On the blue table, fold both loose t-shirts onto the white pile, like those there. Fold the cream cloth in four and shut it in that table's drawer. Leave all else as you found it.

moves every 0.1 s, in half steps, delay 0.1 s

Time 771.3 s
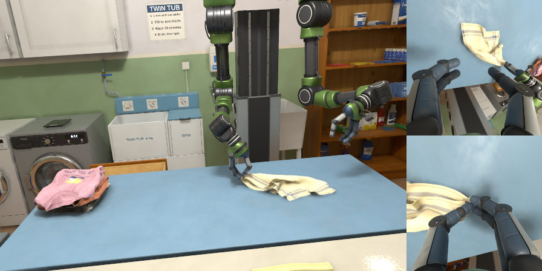C518 R532644537505600495408507538000t500491643i512501646m488502646e525570629 L632602527452588496417453470051t500534645i512467646m488467646e632574610

R493504507
hold
hold
hold
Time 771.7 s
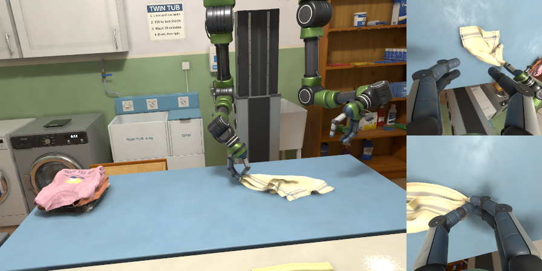C518 R531644537505600495408506538000t500491643i512501646m488502646e525570630 L632602527452588496417453470051t500534645i512467646m488467646e632574610

hold
L488506499500500498500t500496500i500504500m500504500
L474512495501498494500t500494499i500505499
L455524491501498488500t500497500i500503500m500503500
L439532487502496484500t500492498i500506499m500506499
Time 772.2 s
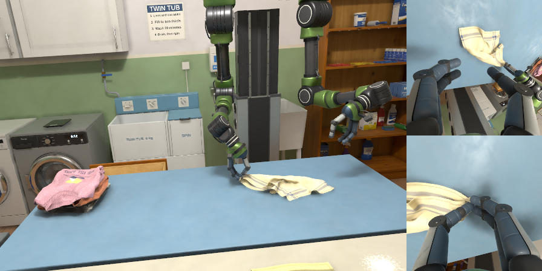C518 R531644537505600495408506538000t500491643i512501646m488502646e525570630 L629603527454589496416455470044t500530645i512470646m488470646e632574611

L431538484502496482500t500501501i500500501m500501501
L427542484502496480500
L428542482502496480500
L428542480502496480500i500499500m500499500
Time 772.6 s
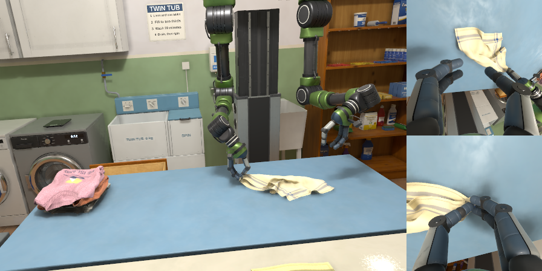C518 R531644537505600495408506538000t500491643i512501646m488502646e525570630 L619609524463593497412464467042t500530645i512471647m488471647e631574614

R500500502500500498500 L428544480502496480500
L428544480502496480500
L430544480502496480500
L430546480500496480500
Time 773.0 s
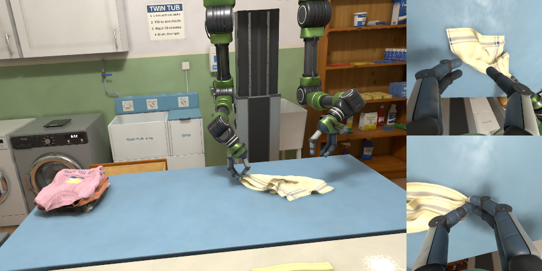C518 R531644537506600495408507538000t500491643i512501646m488502646e525570629 L608617520474597498410475465043t500531646i512470647m488471647e631574613

L430546480500496480500
L430548480500496482500
L430546480500498484500
L432548478500500484500
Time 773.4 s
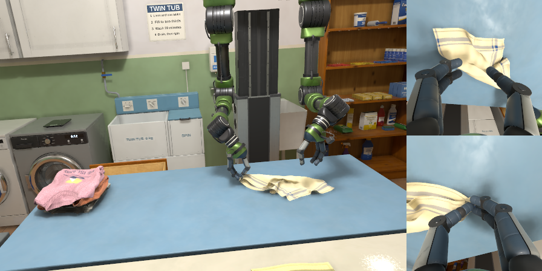C518 R531644537506600495408507538000t500491643i512501646m488502646e525570629 L597625517485599499408486463043t500531646i512470647m488470647e630574609

L432548478502500484500
L434548479502500484500
L442544482500500486500
L452536483499500490500
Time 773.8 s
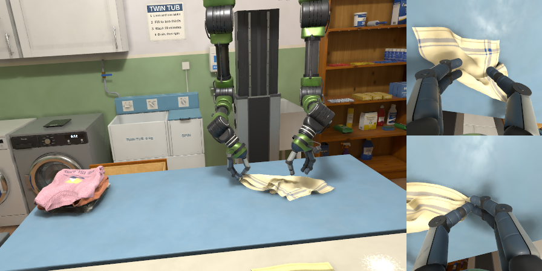C518 R531644537506600495408507538000t500491643i512501646m488502646e525570629 L586633513494600500407495463043t500531646i512470647m488470647e628573602

L463528488499500492500
L475520491
L484512496
L492504499500500498500
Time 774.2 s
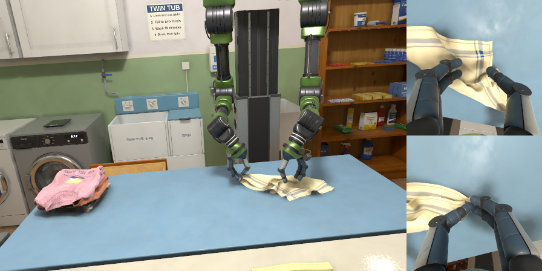C518 R531644537506600495408507538000t500491643i512501646m488502646e525570629 L580637510499600500407499463043t500531646i512470647m488470647e626573598

hold
L500500502
hold
hold
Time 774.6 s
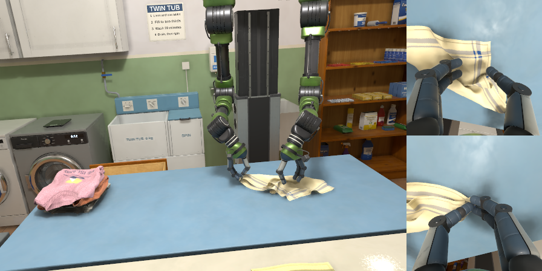C518 R531644537506600495408507538000t500491643i512501646m488502646e525570629 L580638510500600500407500463043t500531646i512470647m488470647e625573598

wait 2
L502502496500498500500
L503506490
L504512482498494500500
L504516478498494500500
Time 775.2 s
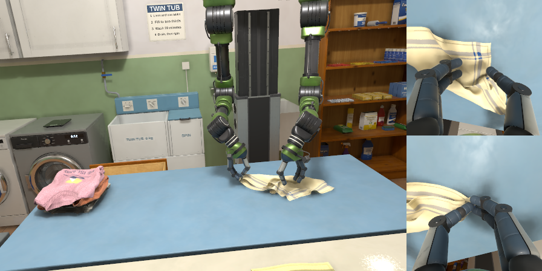C518 R531644537506600495408507538000t500491643i512501646m488502646e525570629 L580639509500600500408500462043t500531646i512470647m488470647e625572596

L505522476498492500500
L506526479500492500500
L506530485500492500500
L503532488500492500500
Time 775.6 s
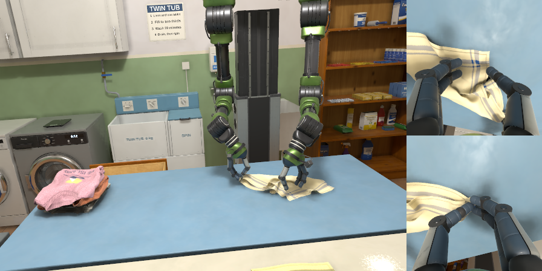C518 R531644537506600495408507538000t500491643i512501646m488502646e525570629 L581643505500600500409500458043t500531646i512470647m488470647e624572593

L502530496
L500526500498496500500
L500520502
L500514502
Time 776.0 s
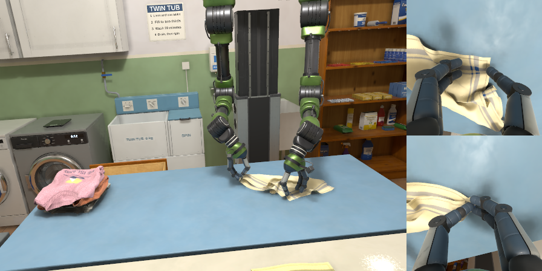C518 R531644537506600495408507538000t500491643i512501646m488502646e525570629 L581648504500600500411500455043t500531646i512470647m488470647e624571592

L500510502
hold
hold
hold
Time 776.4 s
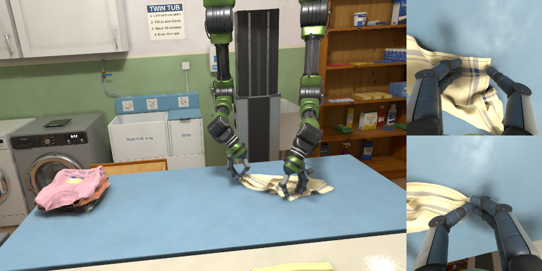C518 R531644537506600495408507538000t500491643i512501646m488502646e525570629 L581649504500600499411500455043t500531646i512470647m488470647e624571592

hold
L502500502
L502502502
L502506502
L500506502
L500506500
L500506500
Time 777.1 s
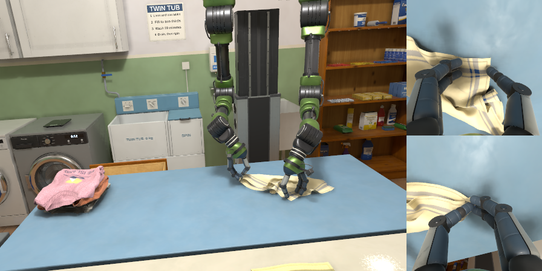C518 R531644537506600495408507538000t500491643i512501646m488502646e525570629 L581650504500600499411500455043t500531646i512470647m488470647e624571591

L500508502
L502506502
L502506502
hold
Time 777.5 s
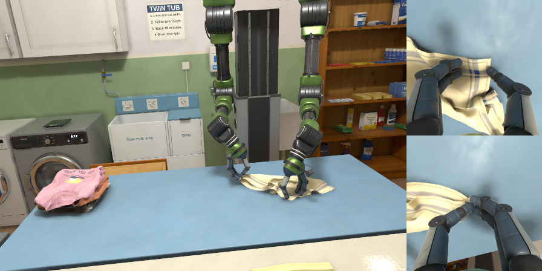C518 R531644537506600495408507538000t500491643i512501646m488502646e525570629 L581650504500600499411500455043t500531646i512470646m488470646e623571591

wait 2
Lt500494500i500505500m500505500
hold
L502504502
Lt500494499i500504500m500505500
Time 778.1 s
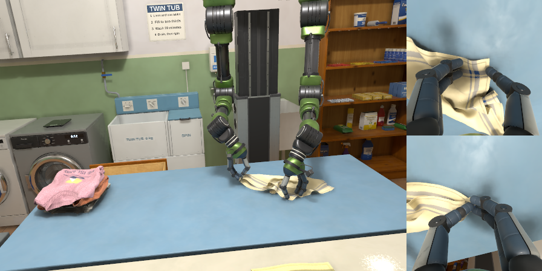C518 R531644537506600495408507538000t500491643i512501646m488502646e525570629 L581651504500600499411500455036t500527646i512474646m488473646e623571591

Lt500494499i500504500m500505500
Lt500494500i500504500
Lt500496500i500504500m500504500
Lt500496500i500504500m500504500
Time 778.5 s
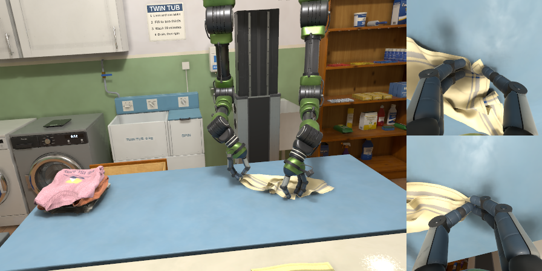C518 R531644537506600495408507538000t500491643i512501646m488502646e525570629 L581651504500600499411500455026t500521645i512478646m488478646e623571591

L500506504t500495500i500504500m500504500
Li500504500m500504500
Lt500496500m500504500
L502504504t500495500i500504501m500504501
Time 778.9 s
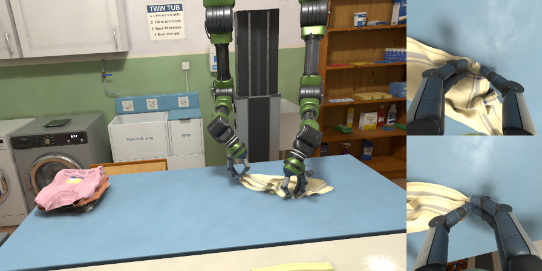C518 R531644537506600495408507538000t500491643i512501646m488502646e525570629 L581651504500600499411500455018t500517645i512482646m488482646e623571591

Lt500495500m500504501
L504506504t500495500i500504500m500504500
Lt500495500i500505500m500505500
Lt500495500m500505500
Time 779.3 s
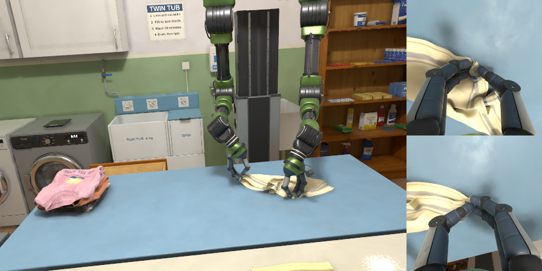C518 R531644537506600495408507538000t500491643i512501646m488502646e525570629 L581651504500600499411500455009t500512645i512486646m488486646e623571591

Lt500495500i500504500
L502504504t500495500i500504500m500504500
Lt500495500i500504500m500504500
L504506504t500494500i500505500m500505500
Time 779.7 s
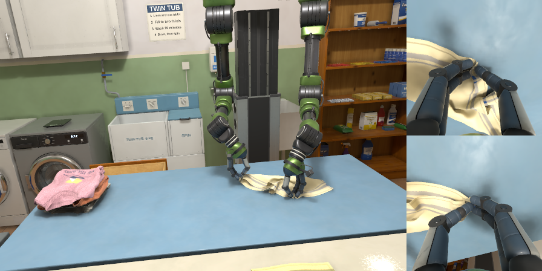C518 R531644537506600495408507538000t500491643i512501646m488502646e525570629 L580650504500600499411499455001t500508646i512490646m488490647e623571591

R502498502 Lt500494500i500505500m500505500
Lt500498499i500506500m500506500
Li500507499m500502499
L504506504i500508499
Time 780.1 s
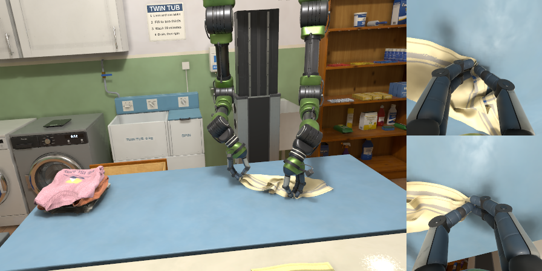C518 R531644537506600495408507538000t500491643i512501646m488502646e525570629 L581650504500600499411499455000t500508647i512492648m488491648e623571591

L502506504t500490496i500506497m500507497
Lt500480491i500513494m500515494
Lt500471483i500519489m500522489
Lt500470481i500522488m500524488
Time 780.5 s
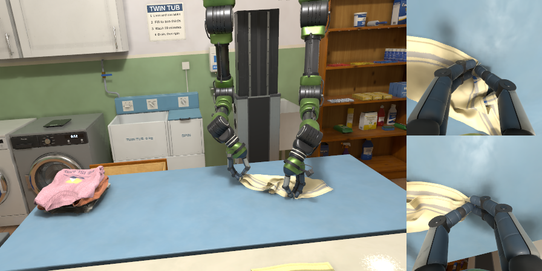C518 R531644537506600495408507538000t500491643i512501646m488502646e525570629 L581650504500600499411499455000t500507646i512494647m488492647e623571591

Lt500471482
Li500521488m500523488
hold
hold
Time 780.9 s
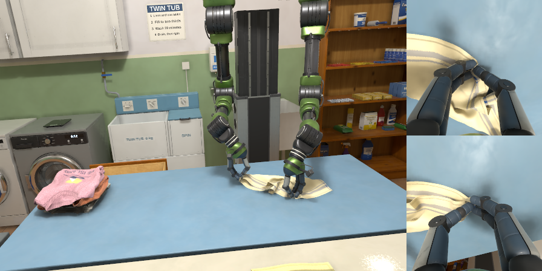C518 R531644537506600495408507538000t500491643i512501646m488502646e525570629 L581650504500600499411499455000t500506645i512495646m488492647e623571591

L502506504
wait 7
L502504504
hold
hold
L502506504
hold
hold
hold
hold
L501500506502500500500
L503494506
L503484506
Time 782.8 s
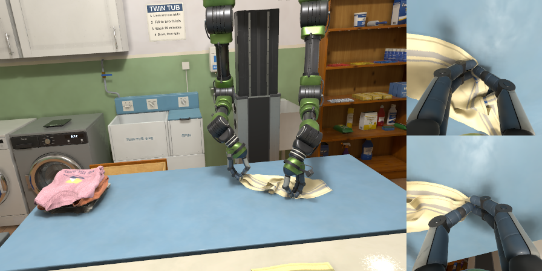C518 R531644537506600495408507538000t500491643i512501646m488502646e525570629 L581650504500600499411500455000t500506645i512495646m488492647e623571591

L503476506502500500500
L503468506502498500500t500473483
L503468506502496500500
L505466509500494500500
